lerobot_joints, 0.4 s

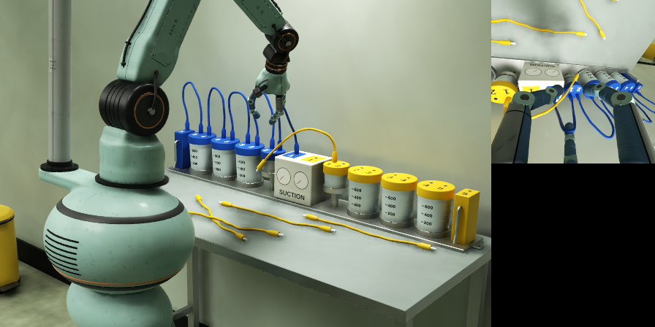R joints 6 19 107 31 44 -98, 511 37 282, 19 33 -93, 29 88 37, 66, tips 0 -26 147, 24 14 147, -63 28 147. Torso joints 315. Base. Camera -984 -1177 676, 73 63 -27, 66 -75 0
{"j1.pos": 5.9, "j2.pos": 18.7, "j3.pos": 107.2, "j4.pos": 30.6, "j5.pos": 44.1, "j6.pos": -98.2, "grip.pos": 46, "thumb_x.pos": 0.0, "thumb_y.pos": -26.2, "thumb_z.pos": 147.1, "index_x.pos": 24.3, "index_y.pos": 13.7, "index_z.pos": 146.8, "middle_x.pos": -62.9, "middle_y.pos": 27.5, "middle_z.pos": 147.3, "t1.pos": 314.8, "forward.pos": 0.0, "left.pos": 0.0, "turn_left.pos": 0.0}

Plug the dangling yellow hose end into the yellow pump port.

{"j1.pos": 13.1, "j2.pos": 21.0, "j3.pos": 99.0, "j4.pos": 27.2, "j5.pos": 50.2, "j6.pos": -100.9, "grip.pos": 7, "thumb_x.pos": 0.0, "thumb_y.pos": 2.3, "thumb_z.pos": 132.5, "index_x.pos": -9.4, "index_y.pos": -5.6, "index_z.pos": 125.8, "middle_x.pos": -18.8, "middle_y.pos": 10.3, "middle_z.pos": 143.8, "t1.pos": 315.7, "forward.pos": 0.0, "left.pos": 0.1, "turn_left.pos": 0.0}
